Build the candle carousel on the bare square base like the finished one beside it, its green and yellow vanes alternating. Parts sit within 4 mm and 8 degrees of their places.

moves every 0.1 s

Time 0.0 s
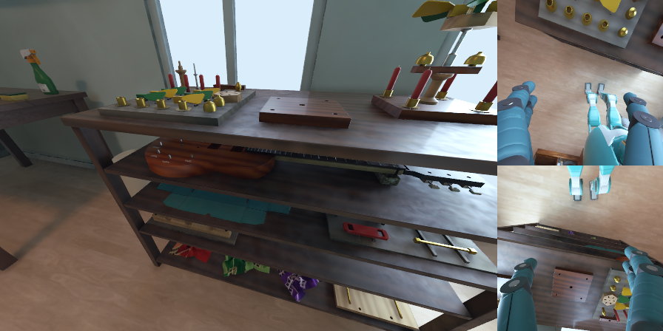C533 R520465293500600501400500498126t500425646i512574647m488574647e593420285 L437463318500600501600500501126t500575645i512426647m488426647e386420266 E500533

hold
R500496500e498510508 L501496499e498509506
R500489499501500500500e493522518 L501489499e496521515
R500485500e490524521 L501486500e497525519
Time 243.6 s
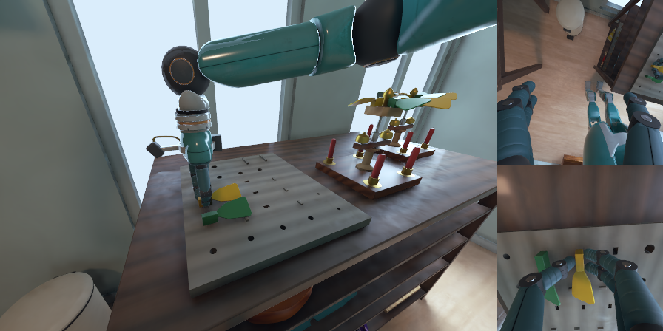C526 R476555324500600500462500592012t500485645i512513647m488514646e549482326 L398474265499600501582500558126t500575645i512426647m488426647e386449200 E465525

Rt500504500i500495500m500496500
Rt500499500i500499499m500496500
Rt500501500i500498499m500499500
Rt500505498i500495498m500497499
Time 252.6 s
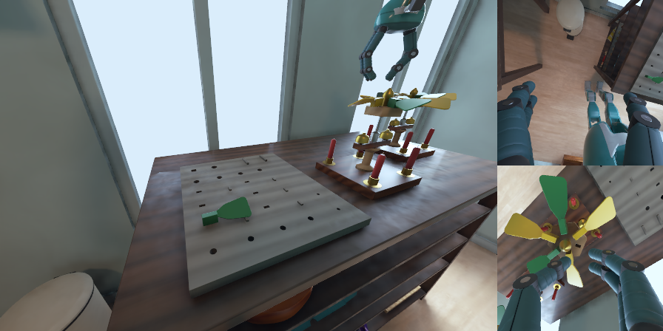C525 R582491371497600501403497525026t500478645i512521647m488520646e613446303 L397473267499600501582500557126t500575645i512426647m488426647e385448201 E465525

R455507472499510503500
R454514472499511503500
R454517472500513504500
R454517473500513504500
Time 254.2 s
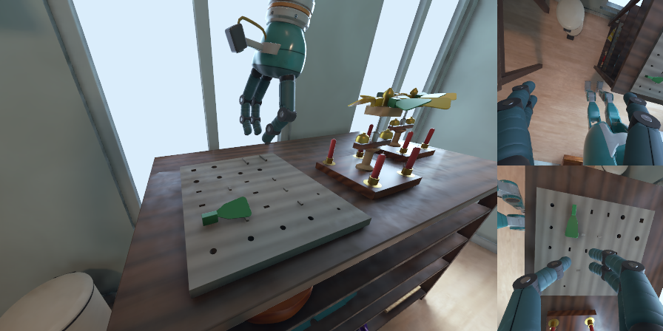C526 R502519322478598505448484584026t500478645i512521647m488521646e590458320 L398474265499600501582500558126t500575645i512426647m488426647e386449200 E465525

R459527475498511504500
R463534478498510504500
R472542484499509503500
R482547490499507502500
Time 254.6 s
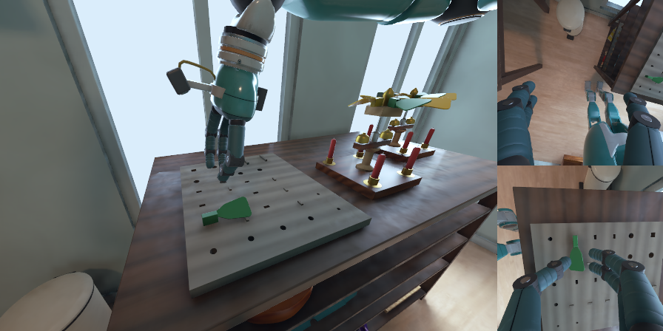C526 R487534312475597506462484591026t500478645i512521647m488521646e574470326 L398474265499600501582500558126t500575645i512426647m488426647e386449200 E465525

R492541494e490523501
R498530498500501501500e496514500
R500516500
hold
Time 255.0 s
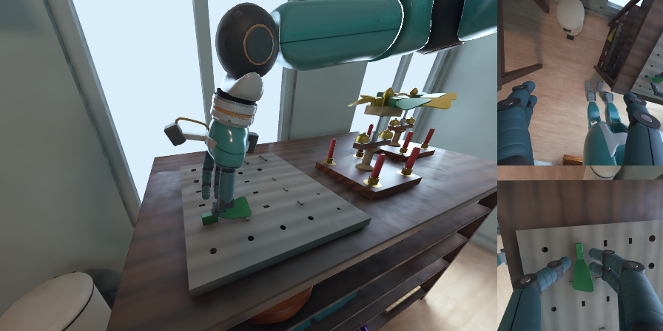C526 R484547311474596506465485593026t500478645i512521647m488521646e571477326 L398474265499600501582500558126t500575645i512426647m488426647e386449200 E465525

hold
hold
hold
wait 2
R498509500t500504501i500495500m500496501
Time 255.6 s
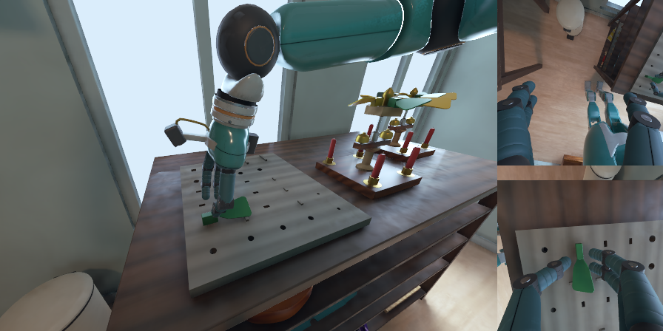C526 R484547311473596506465485592026t500478645i512521647m488521646e571477326 L398474265499600501582500558126t500575645i512426647m488426647e386449200 E465525

R496518500
R496519500t500504500i500495500m500495500
R496514501t500506500i500494500m500494500
R498507501t500506500i500494500m500494500
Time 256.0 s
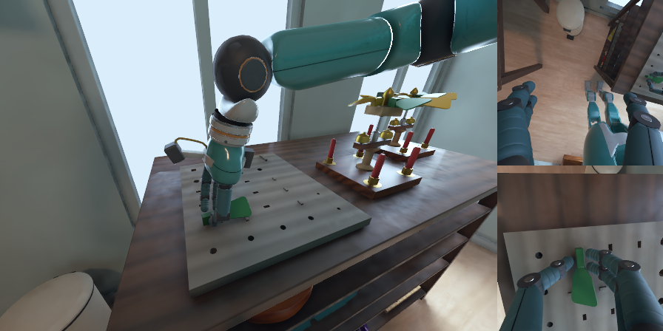C526 R483554311474596506465485592016t500482646i512516647m488516647e569482326 L398474265499600501582500558126t500575645i512426647m488426647e386449200 E465525

R500503500i500494500m500494500
Rt500506500i500494500m500494500
R500500500t500503499i500498499m500497499
Rt500506497i500495497m500495497
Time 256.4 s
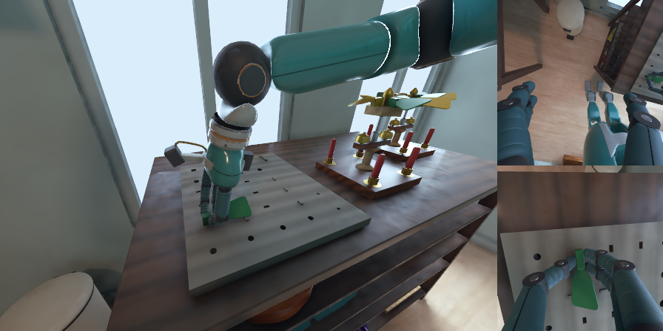C526 R483554311473596506465484592009t500486647i512512648m488512648e569482326 L398474265499600501582500558126t500575645i512426647m488426647e386449200 E465525

Rt500510495i500492496m500492496
Rt500512494i500491496m500491496
hold
hold
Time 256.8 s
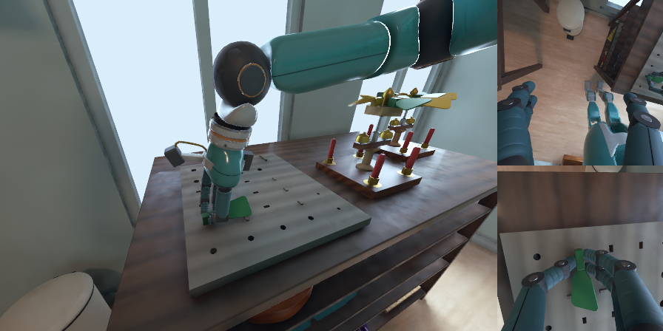C526 R483554311474596506465485592007t500487645i512511647m488512647e569482326 L398474265499600501582500558126t500575645i512426647m488426647e386449200 E465525

R500492500t500511496
R501483501500499500500
R509473506500496500500
R518466511500491500500
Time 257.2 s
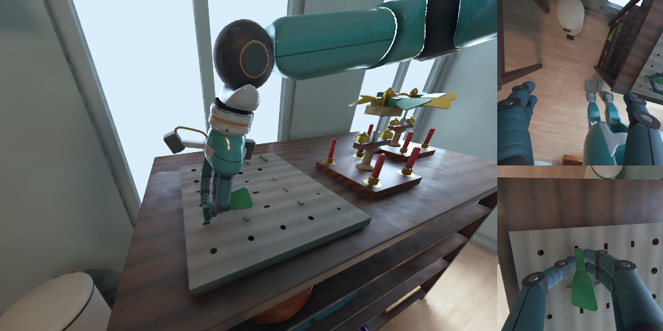C526 R484548312473596505463484591007t500487646i512511646m488512647e571478326 L398474265499600501582500558126t500575645i512426647m488426647e386449200 E465525

R528465517500485500500
R536469521499481500500
R539472524499479500500
R540473526500477500500
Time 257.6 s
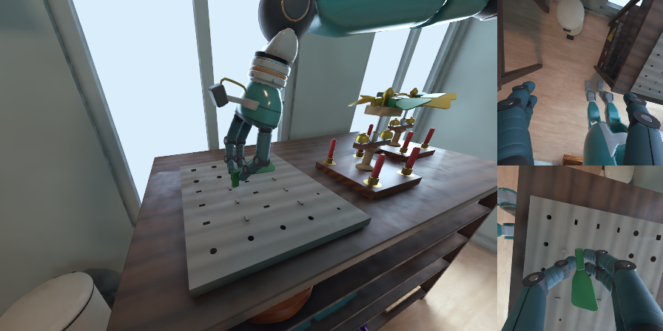C526 R498534321473596498441485579007t500487646i512511646m488512647e588466322 L398474265499600501582500558126t500575645i512426647m488426647e386449200 E465525

R540474526500475500500
R540474525500474500500
R540475525500474500500
R540475526500473500500e516484487
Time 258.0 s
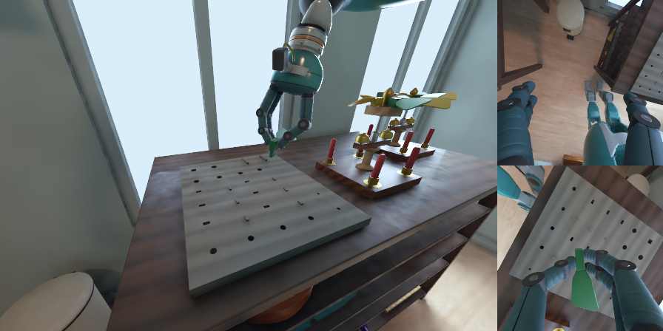C526 R516523332475596489416484552007t500487646i512511646m488512647e601458315 L398474265499600501582500558126t500575645i512426647m488426647e386449200 E465525

R540475526500472500500
R540474525500472500500
R540475525500472500500
R540474525500472500500
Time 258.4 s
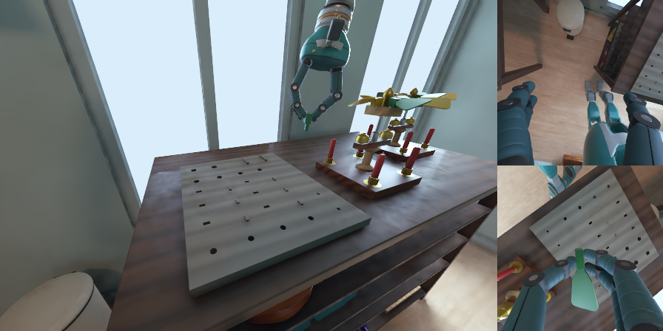C526 R534512343481596480402484514007t500487646i512511646m488512647e606454311 L398474265499600501582500558126t500575645i512426647m488426647e386449200 E465525

R540474525500472500500
R540475526501472500500
R539475526501473500500
R540475525500474500500
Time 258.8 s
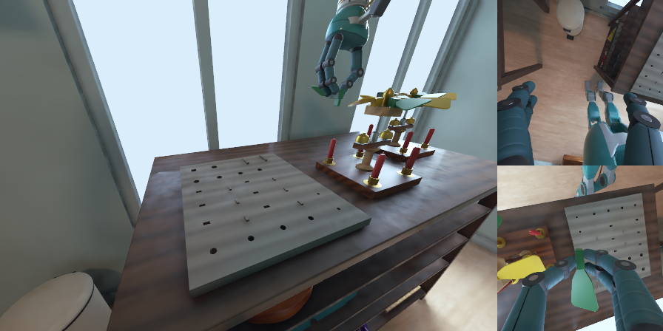C526 R552500354490596474405484475007t500487646i512511646m488512647e605453311 L398474265499600501582500558126t500575645i512426647m488426647e386449200 E465525

R539475525500474500500
R539476525501475500500e487494508
R536481524501479499500e487486504
R533485522501482499500e485480504
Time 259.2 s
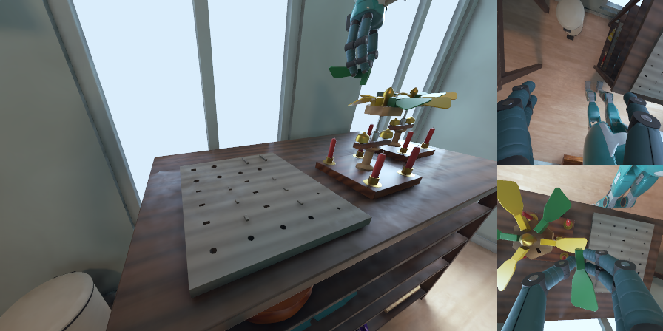C526 R569490364499596472419483443007t500487646i512511646m488512647e600450314 L398474266499600501582500558126t500575645i512426647m488426647e386449200 E465525

R532494521501483499500e486483503
R533510520502483500500
R526524517501486500500
R515527509
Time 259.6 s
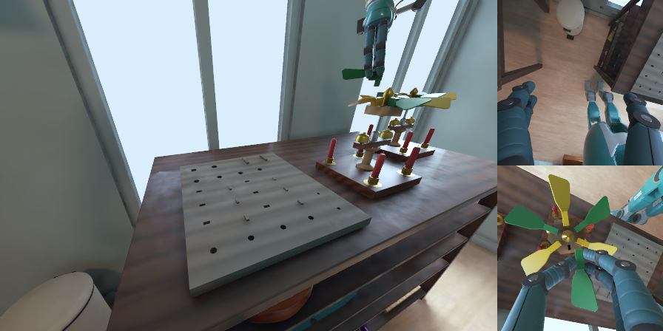C526 R582493372505596473435483426007t500487646i512511646m488512647e596447316 L398474266499600501582500558126t500575645i512426647m488426647e386449200 E465525

R504522503501498499500
R500510500
hold
R500500500500500500500
